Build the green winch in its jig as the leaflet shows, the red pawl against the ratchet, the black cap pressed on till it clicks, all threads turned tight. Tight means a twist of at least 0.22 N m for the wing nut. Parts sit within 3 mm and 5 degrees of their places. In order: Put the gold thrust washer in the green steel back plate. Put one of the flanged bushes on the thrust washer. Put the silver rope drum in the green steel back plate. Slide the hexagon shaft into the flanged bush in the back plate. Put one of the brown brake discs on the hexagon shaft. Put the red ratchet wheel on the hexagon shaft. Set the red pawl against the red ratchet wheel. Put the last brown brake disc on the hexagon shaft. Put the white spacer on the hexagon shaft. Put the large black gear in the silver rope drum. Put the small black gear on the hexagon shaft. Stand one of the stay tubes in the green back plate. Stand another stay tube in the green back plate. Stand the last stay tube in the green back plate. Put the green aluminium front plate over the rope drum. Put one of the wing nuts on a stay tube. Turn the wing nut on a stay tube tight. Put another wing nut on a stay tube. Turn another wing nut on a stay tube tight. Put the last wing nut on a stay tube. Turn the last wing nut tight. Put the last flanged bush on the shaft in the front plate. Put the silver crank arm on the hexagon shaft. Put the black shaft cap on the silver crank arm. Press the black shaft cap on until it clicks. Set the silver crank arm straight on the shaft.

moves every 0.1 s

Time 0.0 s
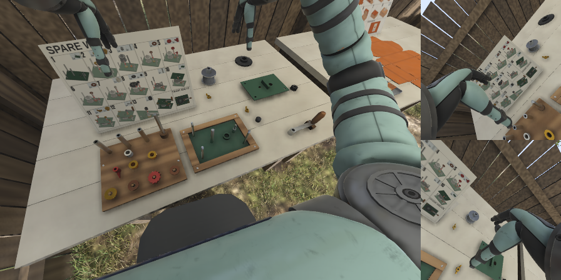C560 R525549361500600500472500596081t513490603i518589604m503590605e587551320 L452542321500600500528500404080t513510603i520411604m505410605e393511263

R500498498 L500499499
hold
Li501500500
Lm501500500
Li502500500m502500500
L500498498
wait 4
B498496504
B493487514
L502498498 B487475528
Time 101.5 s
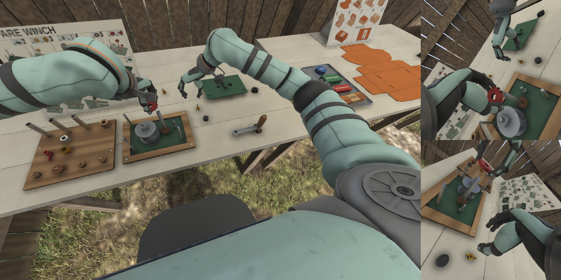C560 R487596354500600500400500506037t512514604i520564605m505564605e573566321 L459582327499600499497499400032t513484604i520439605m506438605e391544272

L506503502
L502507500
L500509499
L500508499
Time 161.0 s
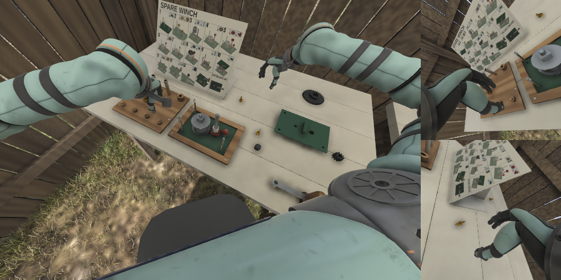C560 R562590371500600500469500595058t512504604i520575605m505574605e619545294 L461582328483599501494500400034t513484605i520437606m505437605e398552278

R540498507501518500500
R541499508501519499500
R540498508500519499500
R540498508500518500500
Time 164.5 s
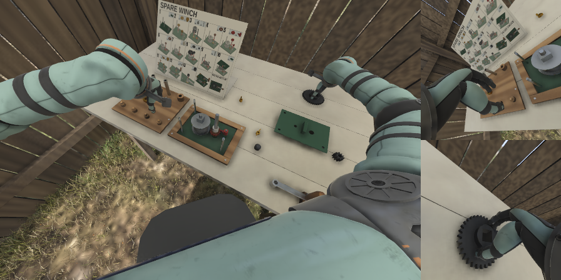C560 R637620387500600500575500566058t512504604i520575605m505574605e614559298 L461582328483599501494500400034t513484605i520437606m505437605e398552277

hold
hold
hold
Rt500507500i500495500m500495500
hold
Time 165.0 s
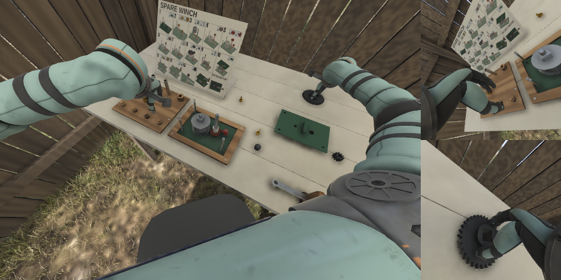C560 R637620387500600500575500566052t512507604i520573605m505572605e614560298 L461582328483599501494500400034t513484605i520437606m505437605e398552277

Ri500495500m500495500
Rt500505500i500495500m500495500
Rt500499500i500495500m500495500
Ri500495500m500495500
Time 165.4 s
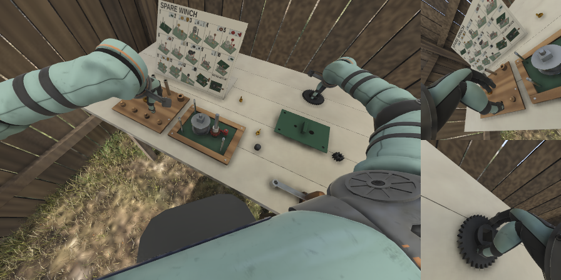C560 R637620387500600500575500566045t512510604i520567605m505567605e614559298 L461582328483599501494500400034t513484605i520437606m505437605e398552277

Rt501504500i500498500m500498500
Rt501516498i499494499m500495499
Rt502527495i499490498m500490497
Rt502528494i499488498m500488497
Rt503529493i499486498m500486496
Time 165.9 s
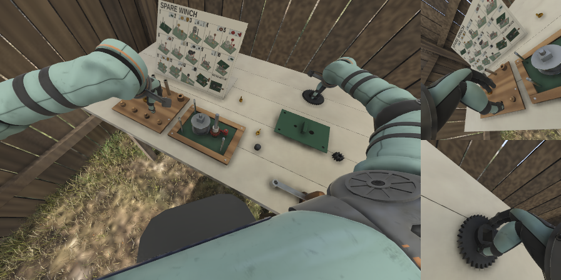C560 R637620387500600500575500566041t512512604i521566605m505566605e614560298 L461582328483599501494500400034t513484605i520437606m505437605e398552277

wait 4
R499495499
R499490499
R498480496
R495471491
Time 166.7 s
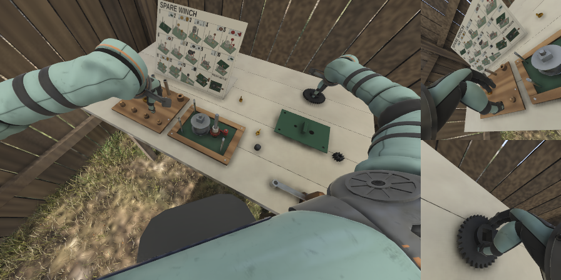C560 R637617387500600500575500566041t513512605i521566605m505566605e615558297 L461582328483598501494500400034t513484605i520437606m505437605e397552277

R492465484
R488467478
R488476478
R490485481499500500500
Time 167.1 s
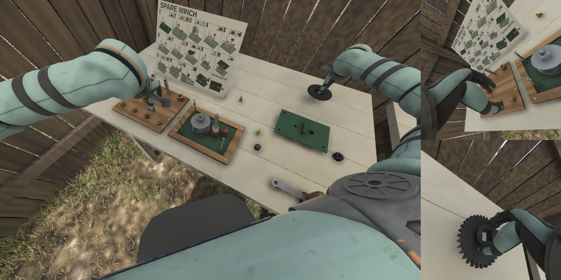C560 R633606380500600501575499566041t513512605i521566605m505566605e621548290 L461582328483599501494500400034t513484605i520437606m505437605e398552277

R493492487
R496496493
hold
hold
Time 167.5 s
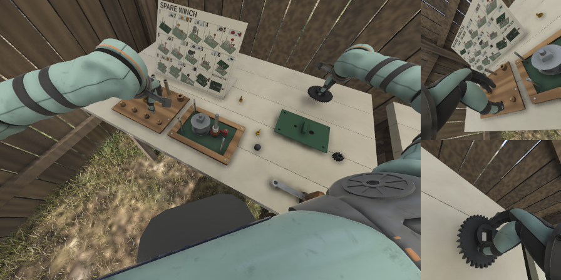C560 R631605376500600500575500566041t513512605i521566605m505566605e622545287 L461582328483599501494500400034t513484605i520437606m505437605e398552277

R499495498
hold
hold
B500502494
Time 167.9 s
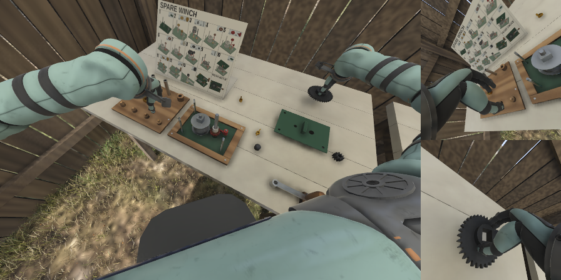C560 R631605376500600500575500566041t513512605i521566605m505566605e622545288 L461582328483599501494500400034t513484605i520437606m505437605e397552277

B499506484
B499511472
B499516461
Ri497485497 B499520451
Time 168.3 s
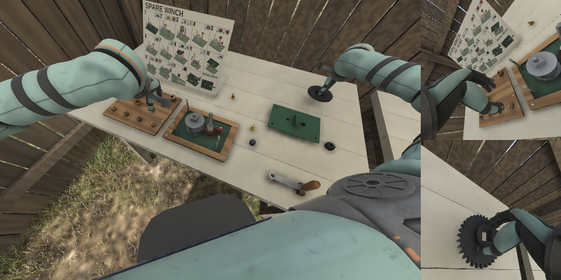C560 R630605376500600500575500566041t513512605i521566605m505566605e622545290 L460582328483598501494500400034t513484605i520437606m505437605e397552275

B498523443
B498525436
B499528430
B499530426
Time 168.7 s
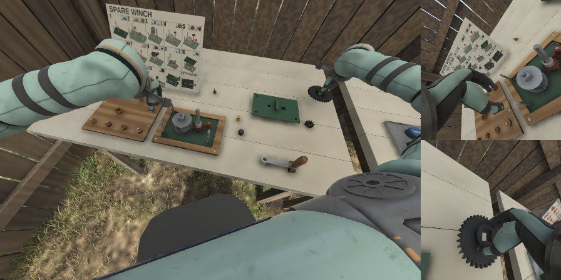C560 R631605376500600500575500566041t513512605i520566605m505566605e621545291 L461582328483598501494500400034t513484605i520437606m505437605e397552275

B499530424
B499530423
B499530424
B499529427
